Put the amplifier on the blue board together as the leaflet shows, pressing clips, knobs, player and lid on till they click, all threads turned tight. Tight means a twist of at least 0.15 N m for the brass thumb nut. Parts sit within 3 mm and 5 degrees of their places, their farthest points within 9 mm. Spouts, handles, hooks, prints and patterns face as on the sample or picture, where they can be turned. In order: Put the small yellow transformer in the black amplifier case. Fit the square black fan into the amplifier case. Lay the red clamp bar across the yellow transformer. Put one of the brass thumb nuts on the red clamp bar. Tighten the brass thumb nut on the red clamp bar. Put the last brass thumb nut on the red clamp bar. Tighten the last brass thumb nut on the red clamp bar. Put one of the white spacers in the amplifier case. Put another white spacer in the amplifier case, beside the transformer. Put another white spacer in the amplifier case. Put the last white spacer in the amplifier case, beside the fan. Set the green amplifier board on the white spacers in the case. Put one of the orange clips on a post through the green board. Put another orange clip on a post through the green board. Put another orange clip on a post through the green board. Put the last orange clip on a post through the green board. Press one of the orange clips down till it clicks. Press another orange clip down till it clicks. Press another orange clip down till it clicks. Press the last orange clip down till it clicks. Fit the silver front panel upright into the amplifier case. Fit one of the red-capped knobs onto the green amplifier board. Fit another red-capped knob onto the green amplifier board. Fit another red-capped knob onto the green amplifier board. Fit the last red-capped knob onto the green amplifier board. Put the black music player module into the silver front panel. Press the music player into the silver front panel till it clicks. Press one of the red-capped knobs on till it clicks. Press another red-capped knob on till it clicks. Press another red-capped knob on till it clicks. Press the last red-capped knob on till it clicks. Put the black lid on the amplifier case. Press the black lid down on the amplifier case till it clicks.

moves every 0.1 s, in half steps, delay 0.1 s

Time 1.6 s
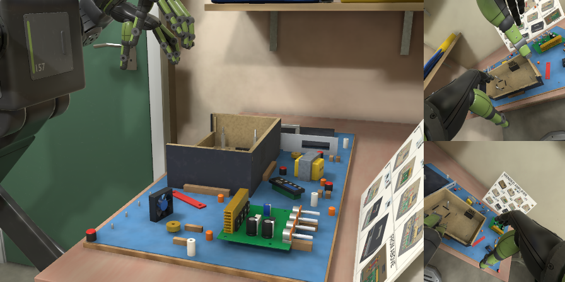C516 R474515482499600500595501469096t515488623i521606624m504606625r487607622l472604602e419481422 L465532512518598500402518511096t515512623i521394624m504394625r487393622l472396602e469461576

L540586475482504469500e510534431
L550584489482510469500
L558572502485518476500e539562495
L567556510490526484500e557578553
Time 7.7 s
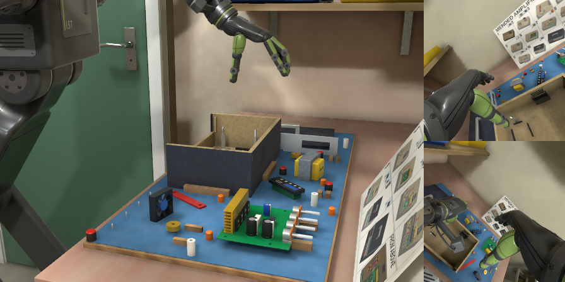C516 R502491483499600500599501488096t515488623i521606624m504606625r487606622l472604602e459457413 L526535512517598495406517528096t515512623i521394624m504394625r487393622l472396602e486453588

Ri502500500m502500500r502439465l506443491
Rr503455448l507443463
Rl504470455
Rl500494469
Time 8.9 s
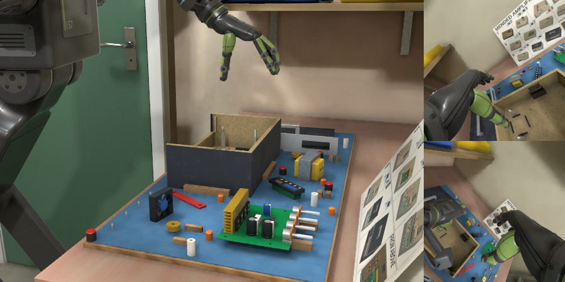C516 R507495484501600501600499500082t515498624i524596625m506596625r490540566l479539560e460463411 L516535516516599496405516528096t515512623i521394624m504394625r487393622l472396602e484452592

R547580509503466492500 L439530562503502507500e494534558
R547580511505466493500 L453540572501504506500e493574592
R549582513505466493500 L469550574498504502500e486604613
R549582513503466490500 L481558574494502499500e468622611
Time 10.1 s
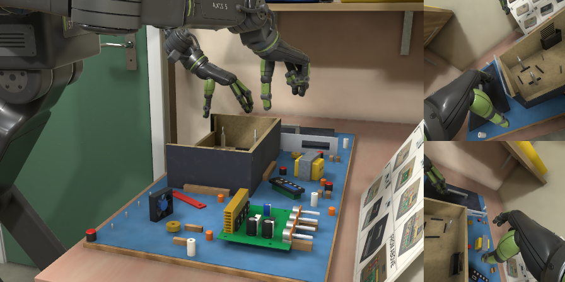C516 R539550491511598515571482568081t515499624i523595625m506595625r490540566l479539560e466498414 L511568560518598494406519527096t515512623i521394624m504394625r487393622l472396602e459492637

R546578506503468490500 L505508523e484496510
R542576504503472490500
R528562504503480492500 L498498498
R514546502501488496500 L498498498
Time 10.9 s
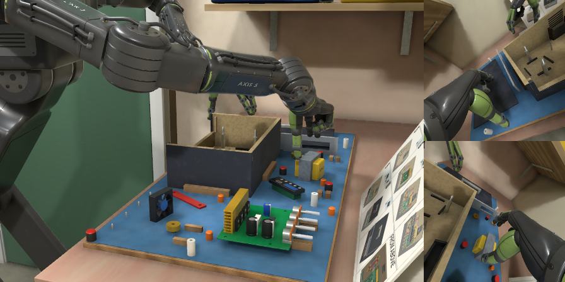C516 R550572493513597521550475583081t515499624i523595625m506595625r490540566l479539560e469516427 L512570564518598494406518529096t515512623i521394624m504394625r487393622l472396602e457492639

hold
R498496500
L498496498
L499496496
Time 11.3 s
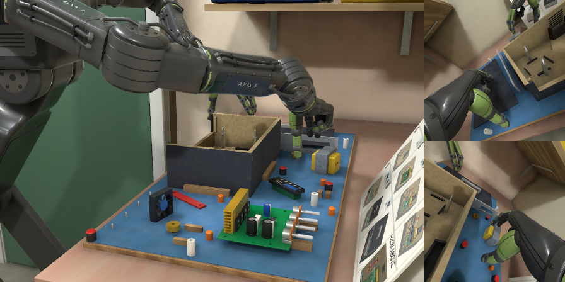C516 R550572493513597521550475583081t515499624i523595625m506595625r490540566l479539560e469516427 L512570564517598494406518529096t515512623i521394624m504394625r487393622l472396602e457492639

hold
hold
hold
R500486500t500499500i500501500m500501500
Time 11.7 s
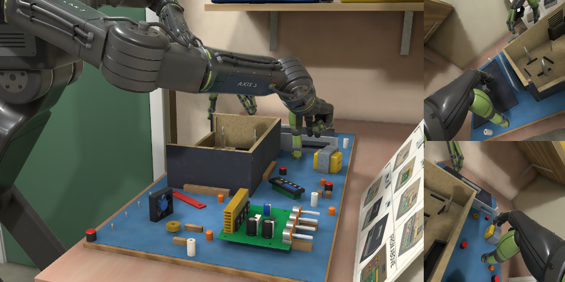C516 R550572493513597521550476583081t515499624i523595625m506595625r490540566l479539560e469516427 L512570564518598494406518529096t515512623i521394624m504394625r487393622l472396602e457492638

R504474503498500498500
R513480508497502495500
R524494514495504491500
R537506523492508487500
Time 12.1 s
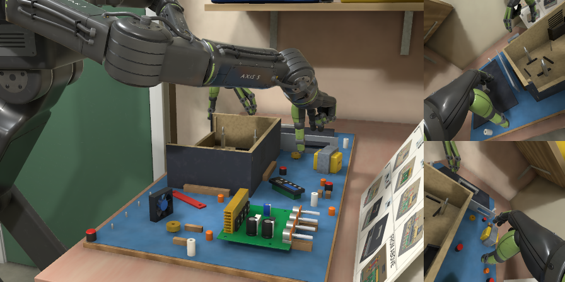C516 R553569495516597519551476583083t515498624i524596625m506596625r490540566l479539560e471514429 L512569564518598494406518529096t515512623i521394624m504394625r487393622l472396602e457492638

R546510531490510484500
R542510528490508486500
R532510519493506489500
R517516508495504493500
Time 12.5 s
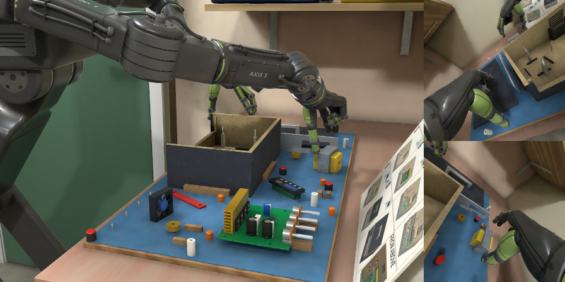C516 R563572501526596511553476581083t515498624i524596625m506596625r490540566l479539560e475514439 L512570564518598494406518529096t515512623i521394624m504394625r487393622l472396602e457492638

R504522503
R498514500
hold
hold
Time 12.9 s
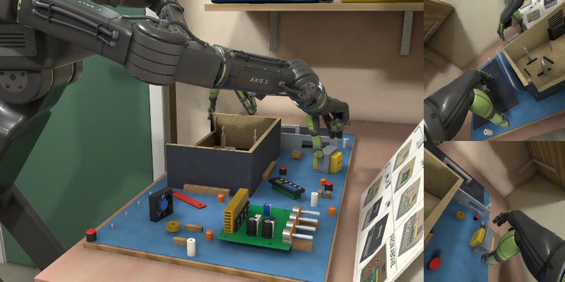C516 R564575501527596510553477581083t515498624i524596625m506596625r490540566l479539560e475516442 L512570564518598494406518529096t515512623i521394624m504394625r487393622l472396602e458492638

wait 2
R496496497
hold
R496496497
R496496497
hold
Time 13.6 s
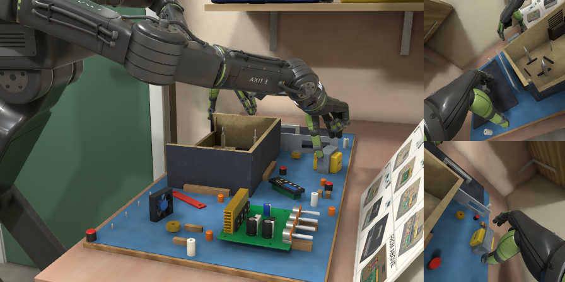C516 R564575501527596510553477581083t515498624i524596625m506596625r490540566l479539560e475515442 L512570564518598494406518529096t515512623i521394624m504394625r487393622l472396602e457492638

hold
R498506500
R500516502
R501524504502502498500
R502526502
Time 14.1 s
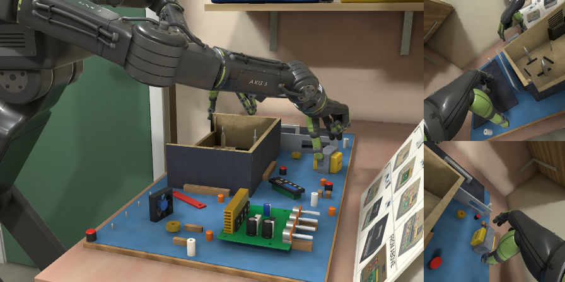C516 R564577501527596510554477581083t515498624i524596625m506596625r490540566l479539560e475518444 L512570564518598494406518529096t515512623i521394624m504394625r487393622l472396602e457492638

R498524500500500500500
R498514500
R496506499
hold
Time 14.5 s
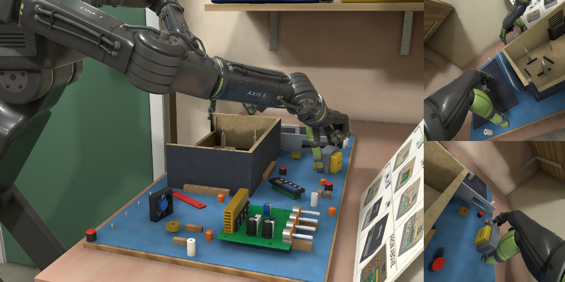C516 R564582502527596510554476581083t515498624i524596625m506596625r490540566l479539560e474520447 L512570564518598494406518529096t515512623i521394624m504394625r487393622l472396602e457492638

hold
Rt500505500i500495500m500495500
hold
Rt500505500i500495500m500495500
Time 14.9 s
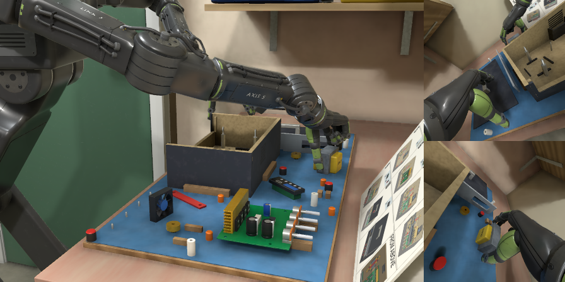C516 R564582502527596510554476581075t515502624i523592625m506592625r490540566l479539560e474520447 L512570564518598494406518529096t515512623i521394624m504394625r487393622l472396602e457492638

Rt500505500i500495500m500495500
Rt500505500i500495500m500495500
Rt500505500i500495500m500495500
Rt500505500i500495500m501500500
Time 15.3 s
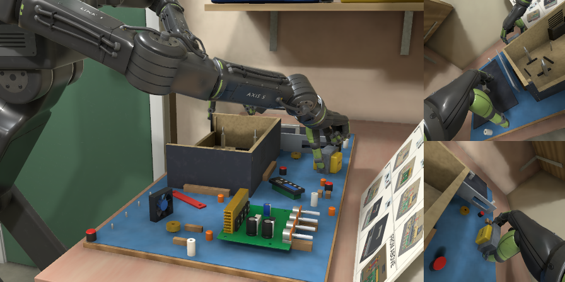C516 R564582502527596510554476581065t515507624i523587625m506587625r490540566l479539560e474520447 L512570564518598494406518529096t515512623i521394624m504394625r487393622l472396602e457492638

Ri500498500m500498500
Rt500515499i500493500m500492499r500500498l500500498
Rt501526497i499488499m499487498r500500497
Rt502529496i499485499m500485497r500500497l501500497
Rt502530495i499483499m500483497r500500497
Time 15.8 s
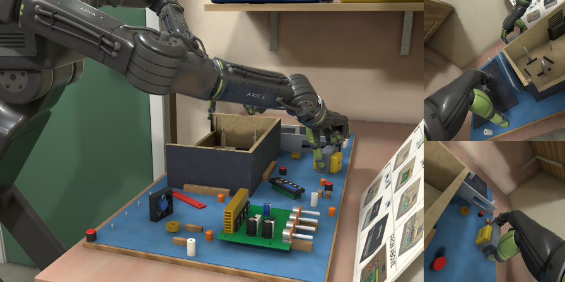C516 R564582502527596510554476581061t515510624i524585625m506586625r490540563l479539557e474520447 L512570564518598494406518529096t515512623i521394624m504394625r487393622l472396602e457492638

Rr500500497l501500498
R496496497r500500497l500500498
Rt503530495r500500497l500500498
R496494497
R494478499r500501497l500501498e504486488
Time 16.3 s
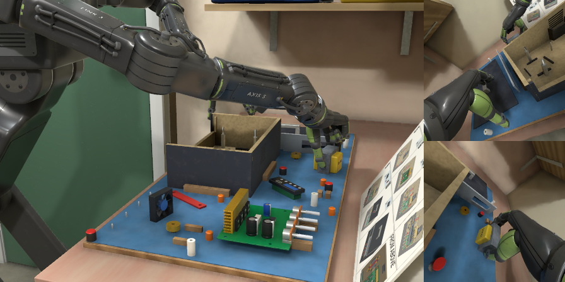C516 R564582502527596510554477581061t515510624i524585626m507586625r490540559l479540554e475520447 L512570564518598494406518529096t515512623i521394624m504394625r487393622l472396602e458492638

R492458501e506474475
R483430508502498498500e506458458
R466410513502496498500i498485498m499486497r499501499l500501498
R449408519502492500500
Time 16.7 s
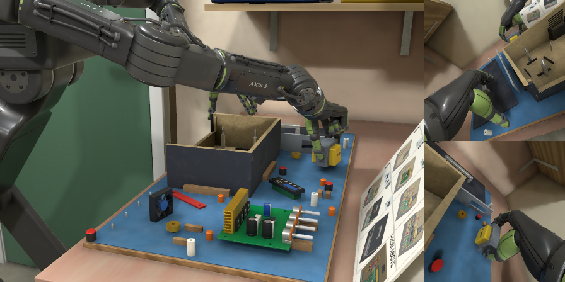C516 R562573503527596510553476581061t516509625i524584626m507585625r491541557l479541552e475512438 L512570564517598494406518529096t515512623i521394624m504394625r487393622l472396602e457492638

R434418525500490500500
R421434531500490500500r500502499
R414448536502490500500
R408464539502488502500e492474473
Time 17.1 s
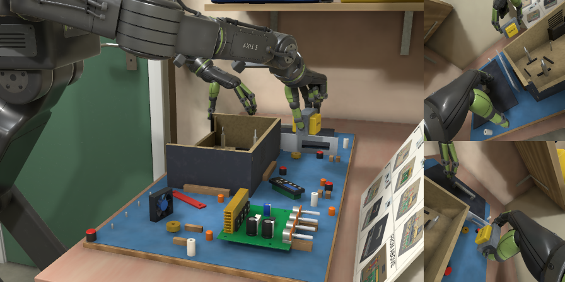C516 R548558509527595512547476585061t516509625i523584625m506585625r490543556l478541551e474502427 L512570564518598494406518529096t515512623i521394624m504394625r487393622l472396602e457492638

R403476541502488502500e493480479
R404494539502488500500
R406510539500488500500
R416530535500490500500
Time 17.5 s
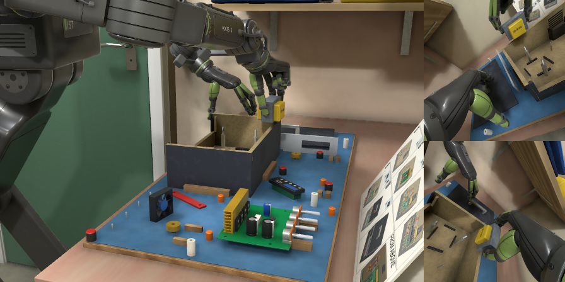C516 R528555517526595515540475588061t517509625i523584625m506585625r490543556l478541551e472502423 L512570564517598494406518529096t515512623i521394624m504394625r487393622l472396602e457492638

R431546529500490500500t500531494
R453560518500492502500
R470564512
R485558504500498500500
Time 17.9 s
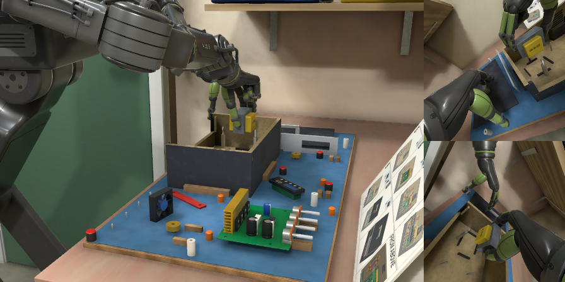C516 R516567523524596516534476591061t516509625i523584625m506585625r490543556l478541551e469512424 L512570564518598494406518529096t515512623i521394624m504394625r487393622l472396602e457492638

R492542501
R496520497
hold
R498494500500500500500
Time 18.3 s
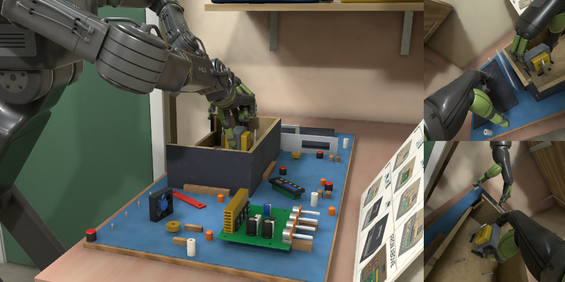C516 R515576524524596516534476591061t516509624i523584625m506585625r490543556l478541551e468516425 L512570564518598494406518529096t515512623i521394624m504394625r487393622l472396602e457492638

hold
hold
hold
R500494502498498500500
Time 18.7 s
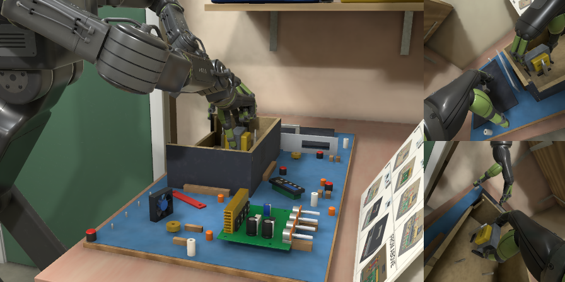C516 R515576524524596516534476591061t516509624i523584625m506585625r490543556l478541551e468516426 L512570564518598494406518529096t515512623i521394624m504394625r487393622l472396602e457492638

R500498502t499531495i500486499
R499502504498498500500
R498508502498498500500
R498508500
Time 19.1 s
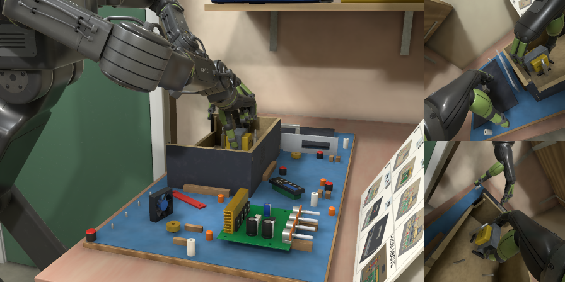C516 R515577525524596515532478592061t514509624i524584625m506585625r490543556l478541551e470516427 L512570564518598494406518529096t515512623i521394624m504394625r487393622l472396602e457492638

R496508497
R496504497t502532495
hold
hold
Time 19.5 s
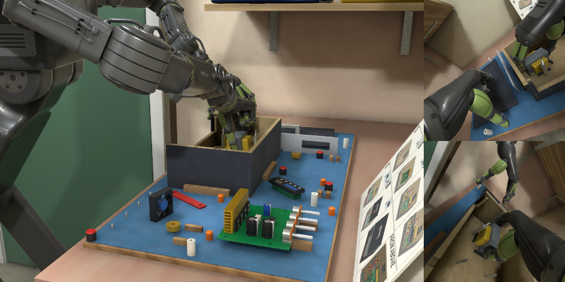C516 R515579525524596515532478592061t514509625i524584625m506585625r490543556l478541551e469517428 L512569564518598494406518529096t515512623i521394624m504394625r487393622l472396602e457492638

hold
R498498498502500502500
R498498498501502506500t504531495
R498496498503502508500
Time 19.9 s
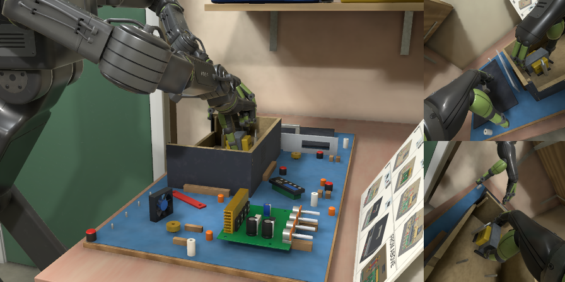C516 R515579525522596515533478592061t514509625i524584625m506585625r490543556l478541551e470516428 L512570564518598494406518529096t515512623i521394624m504394625r487393622l472396602e458492638

R496496497505502509500
R496496497505500509500e510480503
R494496497503496507500
R496496497501494504500
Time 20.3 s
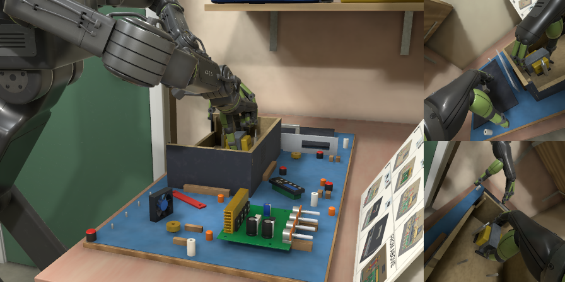C516 R515579524517597518534478591061t514509625i524584625m506585625r490543556l478541551e471512428 L512570564518598494406518529096t515512623i521394624m504394625r487393622l472396602e458492638

R496494497
R498492498
R498492498500502498500
R500492498500506498500
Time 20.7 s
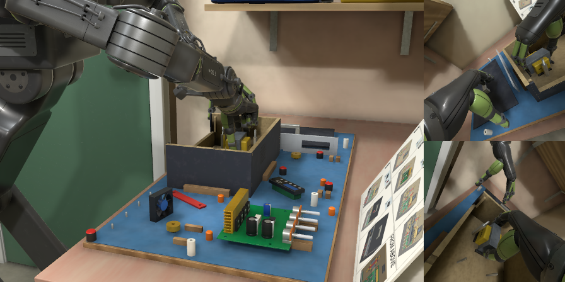C516 R515579524516597518533478592061t516509625i524584625m506585625r490543556l478541551e472511428 L512570564518598494406518529096t515512623i521394624m504394625r487393622l472396602e458492638

R500492498500510500500
R500494500500510500500
R500494500500508500500
R500494500500502500500
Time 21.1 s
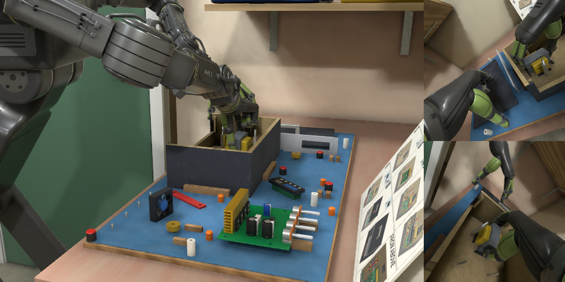C516 R515579524517597517539478590061t516509625i524584625m506585625r490543556l478541551e470515428 L512570564518598494406518529096t515512623i521394624m504394625r487393622l472396602e458492638

R500494502500496500500
R497494504500492500500i498485499
R496494501502490498500
R496494501502492498500
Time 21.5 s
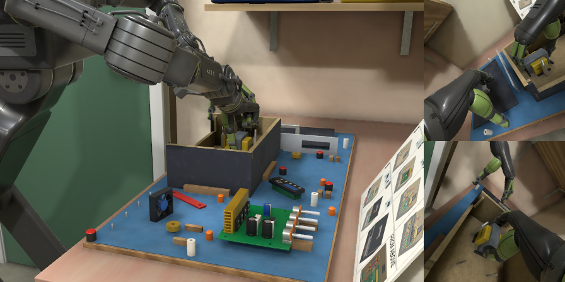C516 R515579525516597518534477591060t516509625i524584626m506584625r490543556l478541551e471512429 L512570564518598494406518529096t515512623i521394624m504394625r487393622l472396602e458492638

R494492501500494500500
R494492499500498500500
R492494499500502500500
R494496497500506500500
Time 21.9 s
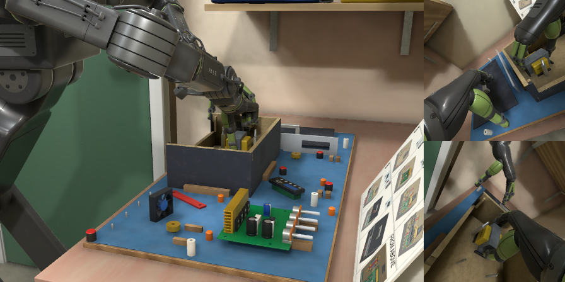C516 R515579525516597518533477592060t516509625i524584626m506584625r490543556l478541551e472511429 L512570564518598494406518529096t515512623i521394624m504394625r487393622l472396602e457492638

R496498497500506500500
R499498496
hold
hold
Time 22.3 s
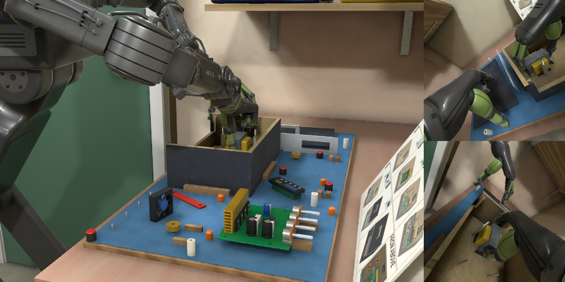C516 R515579525516597518535477591060t515509625i524584626m506584625r490543556l478541551e471513428 L512570564518598494406518529096t515512623i521394624m504394625r487393622l472396602e457492638

R498496498
hold
hold
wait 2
R496498499t501516499i499493500m500493500
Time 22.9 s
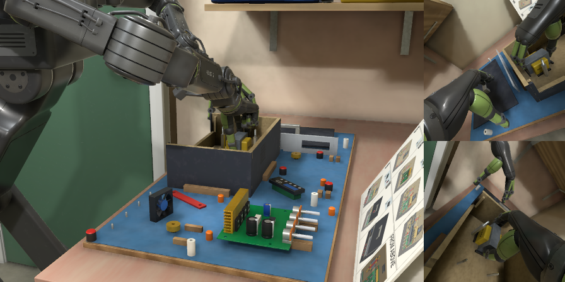C516 R515579524516597518535477591060t516509625i524584626m506584625r490543556l478541551e471513428 L512570564518598494406518529096t515512623i521394624m504394625r487393622l472396602e458492638

Rt500499500i500499500m500499500
Rt500498500i500502500m500502500
Rt500496500i500504500m500504500
Rt500494500i500507500m500506500r500499502l500499501
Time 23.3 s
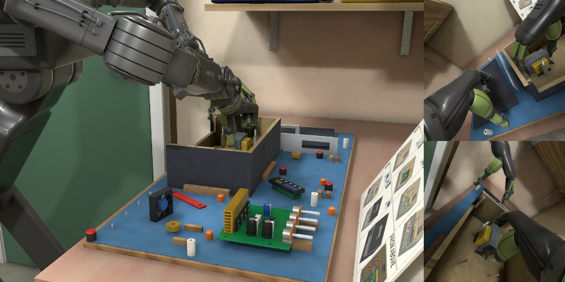C516 R515579525516597518535477591066t515505625i524587626m506587626r490543556l478541551e471513428 L512570564518598494406518529096t515512623i521394624m504394625r487393622l472396602e458492638

Rt500496500i500505500m500506500r500497503l501497503
R498490498t500499499i500501499m500506499r500499505l500498505e506488501
R498474500t500501500i500499500r500499503
R498466498498500500500m501505499r500500502l500500502
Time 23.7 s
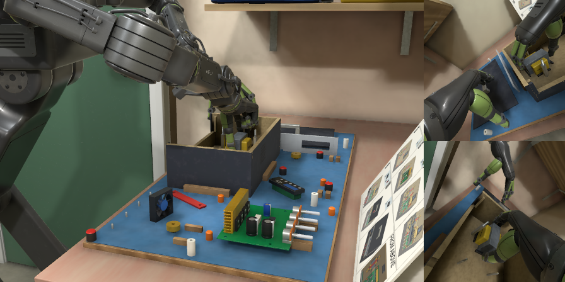C516 R515577524516597518535477591073t515502624i524590625m506590625r490541561l478539555e471511428 L512570564518598494406518529096t515512623i521394624m504394625r487393622l472396602e457492638

R497468495498500502500r500500502l501500502
R492472485497500504500m501505500r500500502
R485474466493500505500m500504500r500500502l501500502
R478478442489500509500m500498501r500500502l500500502
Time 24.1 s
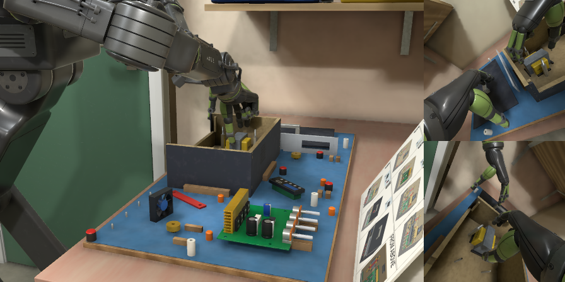C516 R514572521514598515536481591075t515503625i524590626m507595625r490541563l479539557e471506424 L512570564518598494406518529096t515512623i521394624m504394625r487393622l472396602e457492638

R471480421486500512500m499496501r500500502
R466486412486500514500m500496500r500500502l500500501
R464498412486500514500e472466454
R470508425486500512500m500499500r500499501e477472464
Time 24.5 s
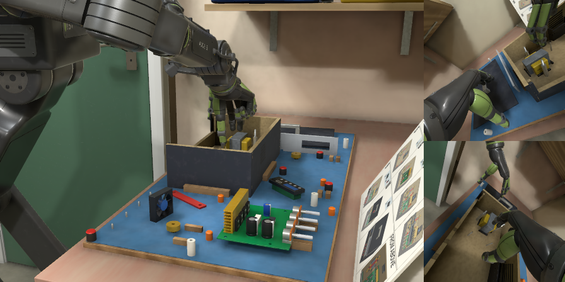C516 R507569503505600505537494593073t515503625i524590626m507591625r490541565l479539559e466498413 L512569564518598494406518529096t515512623i521394624m504394625r487393622l472396602e457492638

R479510447490500511500e483488477
R488508470493500507500
R493504489
hold
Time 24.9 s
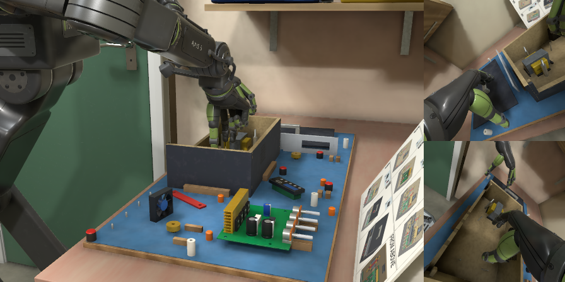C516 R504571495500600499537501593073t515503625i524590626m506591626r490540566l479539559e464496410 L512570564518598494406518529096t515512623i521394624m504394625r487393622l472396602e458492638

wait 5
R500498500
hold
hold
hold
